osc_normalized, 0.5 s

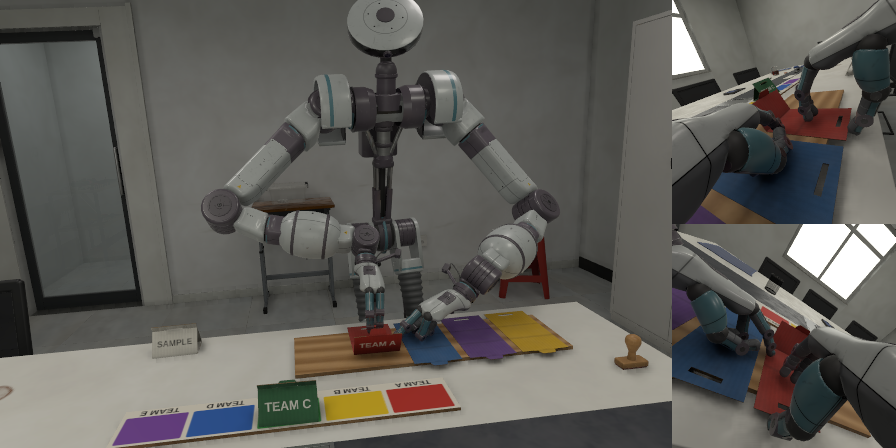R 434 -162 30, 23 -5 -97, 95 -21 23, 59, tips 21 17 153, 30 97 155, 6 97 155. L 497 -67 -7, -12 -42 -90, -58 76 -28, 0, tips 44 -96 117, 39 -138 149, 7 -50 81. Base. Camera 1549 -427 564, -97 15 -21, 16 99 -6

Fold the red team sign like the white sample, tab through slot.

[-0.028, 0.015, 0.108, -0.105, -0.459, -0.001, 0.23, 0.003, 0.005, 0.006, 0.000, 0.000, 0.000, 0.000, 0.000, 0.000, 0.000, 0.000, 0.000, 0.000, 0.000, 0.000, 1.00, 0.000, 0.000, 0.000, 0.004, 0.008, 0.005, 0.000, 0.000, 0.000, 0.000, 0.000, 0.000]
